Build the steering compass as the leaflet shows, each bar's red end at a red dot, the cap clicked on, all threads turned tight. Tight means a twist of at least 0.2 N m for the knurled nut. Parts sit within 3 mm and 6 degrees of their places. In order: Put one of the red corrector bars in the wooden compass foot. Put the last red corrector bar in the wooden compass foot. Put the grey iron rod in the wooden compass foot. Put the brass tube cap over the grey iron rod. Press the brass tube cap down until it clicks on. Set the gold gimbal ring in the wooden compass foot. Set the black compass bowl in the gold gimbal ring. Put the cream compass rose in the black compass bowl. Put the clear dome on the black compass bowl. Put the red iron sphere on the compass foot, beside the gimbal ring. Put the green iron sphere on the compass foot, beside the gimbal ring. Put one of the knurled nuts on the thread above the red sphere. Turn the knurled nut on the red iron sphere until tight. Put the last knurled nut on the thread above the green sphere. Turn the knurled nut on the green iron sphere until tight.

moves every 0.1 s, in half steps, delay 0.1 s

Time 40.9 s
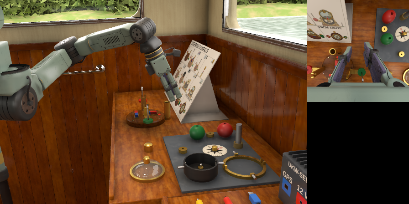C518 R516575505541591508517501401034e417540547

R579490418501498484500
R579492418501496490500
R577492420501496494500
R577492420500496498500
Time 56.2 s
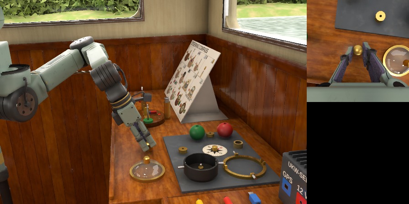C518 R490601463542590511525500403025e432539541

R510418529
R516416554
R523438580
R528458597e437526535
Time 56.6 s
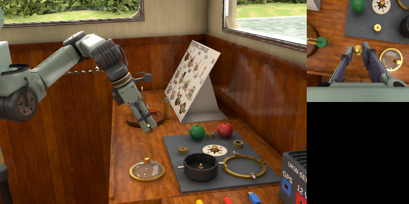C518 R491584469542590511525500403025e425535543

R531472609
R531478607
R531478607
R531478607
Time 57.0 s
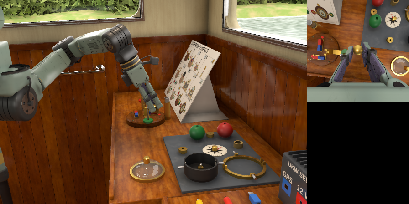C518 R497577490542590510524500403025e412541549

R531478609
R531478605
R531478607
R529482603
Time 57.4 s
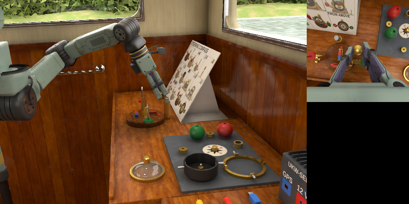C518 R502573509542590510524500403025e404544551

R523506580
R516530554
R508536525
R503524508
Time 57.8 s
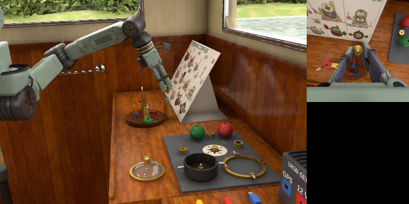C518 R508573529542590510525500403025e402547552

hold
R500504498500502500500
hold
hold
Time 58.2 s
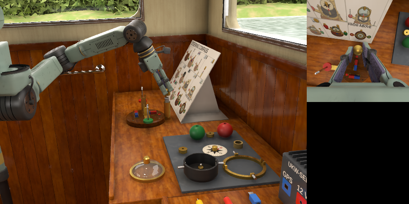C518 R508576530542590511524500403025e401549553

hold
R498502502
R498506502
R500510502
R500512500
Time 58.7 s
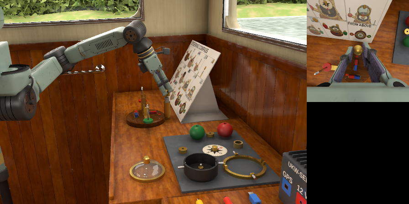C518 R508577530542590510524500403025e401550553

R500512500
R500512500
R500510500
R500512500
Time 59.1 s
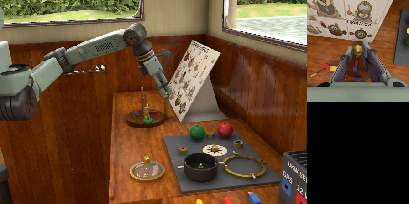C518 R508580530542590510524500403025e401551553

R500512500
R500512500
R500512500
R500510500
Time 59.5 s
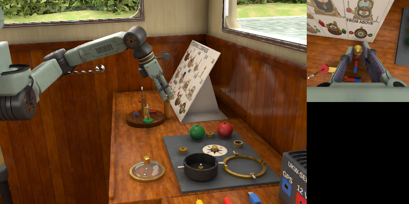C518 R508582530542590510524500403025e400552553

R500506500
hold
hold
R500502500500500500511
hold
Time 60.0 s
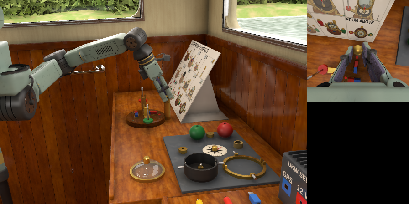C518 R508583530542590510524500403025e400553554

hold
hold
R500498498500500504500
R500496498497500508500
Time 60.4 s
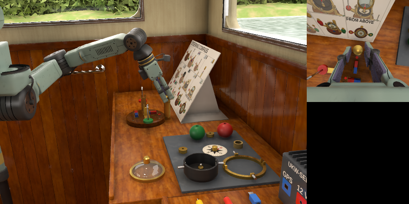C518 R508584530542590510524500403037e400553554

R502496500497500514500
R504494502494498524500
R504492500493500532500
R504488500493500536500
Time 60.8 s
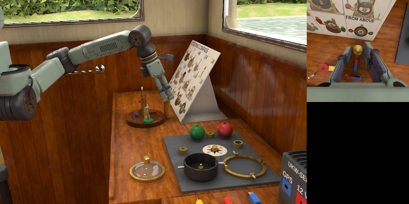C518 R508583530533594508524500403037e405550552

R504488500493500536500
R504488500493500534500
R504490500494500528500e548470474
R502494500496500518500e530470480
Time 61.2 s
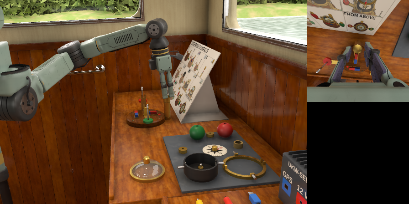C518 R509580530509600502524500403037e419544548

R500496500499500510500
R500498500500500504500
hold
hold
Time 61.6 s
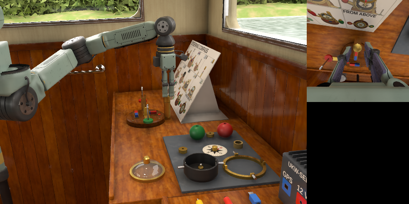C518 R509579530499600500524500403037e423540545

hold
R500500500500500500464
hold
hold
hold
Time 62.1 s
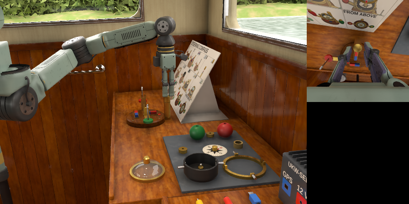C518 R509579530499600500524500403032e423540545

hold
hold
hold
hold
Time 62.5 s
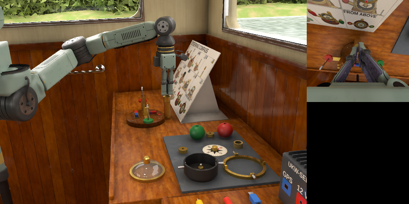C518 R509579530499600500524500403000e423540545

R500504500
R500508500
R500510500
R500512500
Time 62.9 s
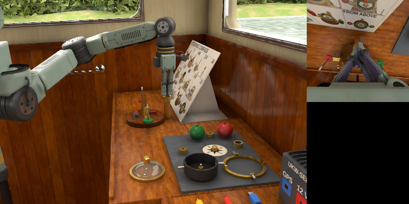C518 R509580530499600500524500403000e423540545

R500512500
R500518500
R500522500
R500526500
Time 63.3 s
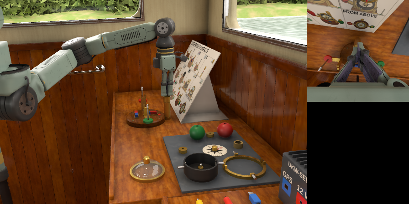C518 R509581530500600500524500403000e423540545

R500530500
R500530502
R500532502
hold
R500528500
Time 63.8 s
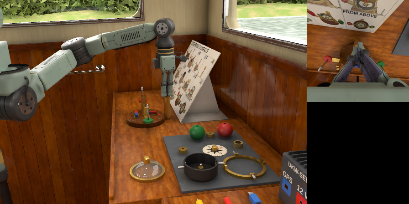C518 R509581530501600500524500403000e423541545

R500522500
R500514500
R500506502
R500498502
R500492500
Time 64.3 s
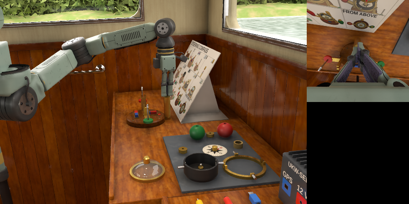C518 R509581530500600500524500403000e423540545

R500490500
hold
hold
hold
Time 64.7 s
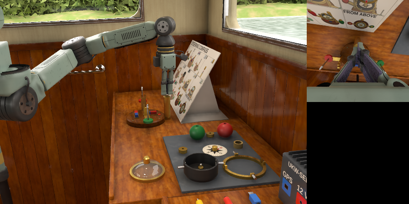C518 R509579530499600500524500403000e423540545

R500500500500500500539
hold
hold
hold
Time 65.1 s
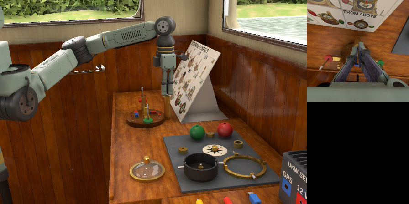C518 R509579530499600500524500403006e423540545

hold
hold
hold
hold
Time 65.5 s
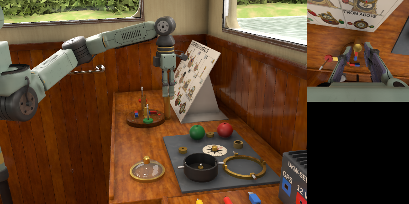C518 R509579530499600500524500403035e423540545

R500504500
R500508500
R500518500
R500526500500500498500
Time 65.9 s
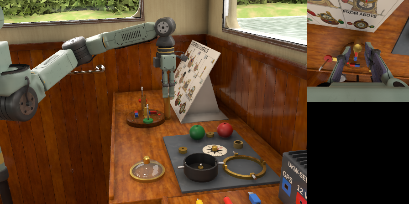C518 R509580530499600500524500403039e423540545

R500528502
R500520502
R500512500
hold
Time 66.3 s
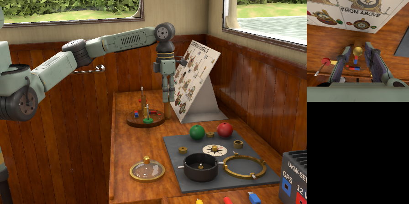C518 R509585531500600500524500403039e422542546

hold
hold
R500500500500500500477
hold
hold
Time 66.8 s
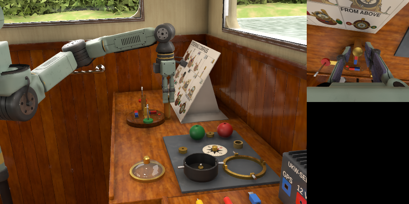C518 R509586531500600500524500403037e422543546

hold
hold
hold
hold
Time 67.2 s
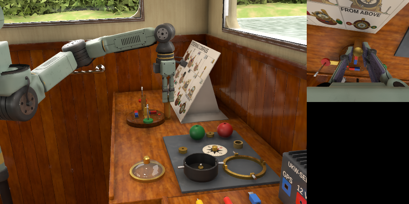C518 R509586531500600500524500403025e422543546

hold
hold
hold
R500498500
R500496500
hold
R500494498
hold
hold
R500500500
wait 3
R500500500500500500511
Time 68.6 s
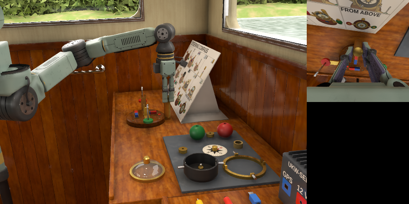C518 R509586531500600500524500403025e422543546

hold
hold
hold
hold
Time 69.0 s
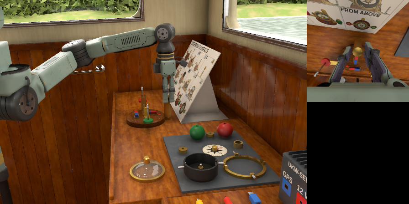C518 R509586531500600500524500403036e422543546

hold
R500490500500500500540
R500476498500500500540
R505456488500500496540
R512448473501496492540
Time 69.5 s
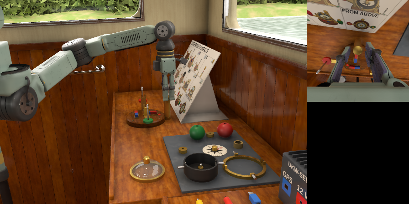C518 R509582530500600500524500403046e422541546

R527462444500492482540
R539490417500488474540
R546510402501486470540
R547514400501484468540
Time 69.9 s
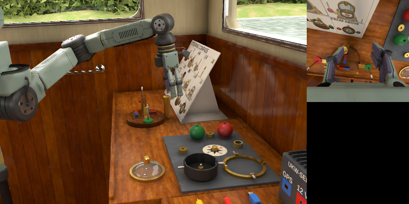C518 R515576520512599501529497404076e423538544

R547514400499486468536
R547514400499486468500
R546514402499486470500e536504483
R547514398498486472500e546504476
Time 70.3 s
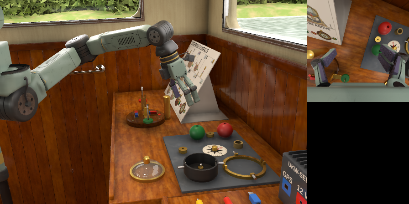C518 R526580497535593504539490408115e428538542

R547514400500486480500
R547514400499484488500
R544514401498484500500
R543514399497486508500
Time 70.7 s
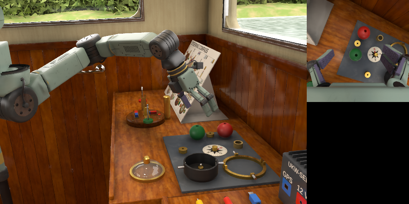C518 R536582477546589509547484413120e440537535

R543514399497486516500
R543514399496486520500
R543514401496486524500
R543514401496486524500
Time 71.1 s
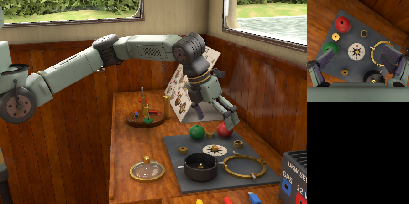C518 R545585456533594511558489419120e459536516

R543514401496486522500
R540516403496486522500
R533516418496488518500
R528516432497490514500
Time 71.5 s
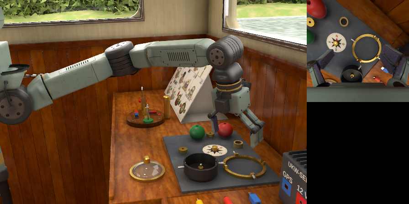C518 R553588438517598510566496425120e473540490

R517516461499494508500
R507516485
hold
hold
